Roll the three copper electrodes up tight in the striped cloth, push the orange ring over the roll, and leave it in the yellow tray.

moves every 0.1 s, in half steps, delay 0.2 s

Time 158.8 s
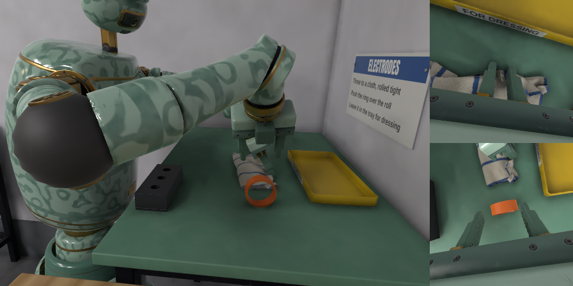C517 R524551389511585552599489497060e464521316 L541580432547588498497499400018e509528505

hold
hold
L499504502499498502496
hold
L499504502500500500500
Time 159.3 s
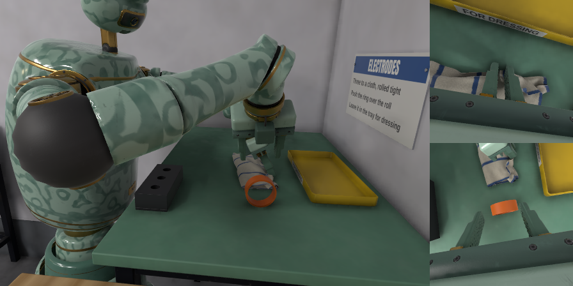C517 R524551389511585552599489497060e464521316 L541580432547588498497500400006e509528505

hold
L499504502502500501495
hold
hold
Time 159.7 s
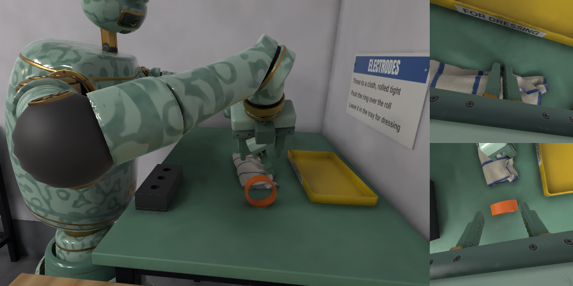C517 R524551389511585552599489497060e464521316 L541580433547588498497500400002e509528505

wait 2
L500500500
L497490501
L491472504
L481458505499500502500
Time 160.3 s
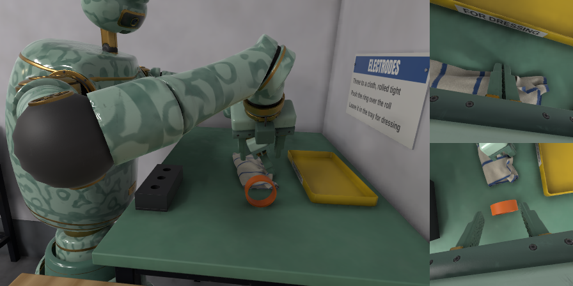C517 R524551389511585552599489497060e464521316 L541579433547588499497500400002e509527505

L472452505500500504500
L465454505500500507500
L458454505501500510500
L465464505501500510500
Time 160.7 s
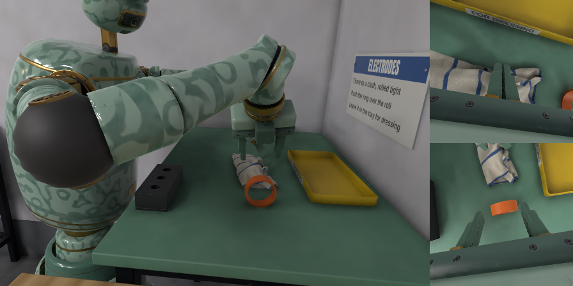C517 R524551389511585552599489497060e464521316 L535569434544590498497500400002e509519507

L482482503
hold
hold
hold
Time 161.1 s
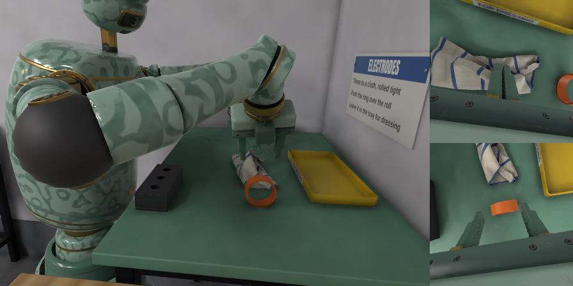C517 R524551389511585552599489497060e464521316 L531565434541591499497500400002e509515507

L479476504499500506500
L459456506499500513500
L446458506501500519500
L438470503502500520500
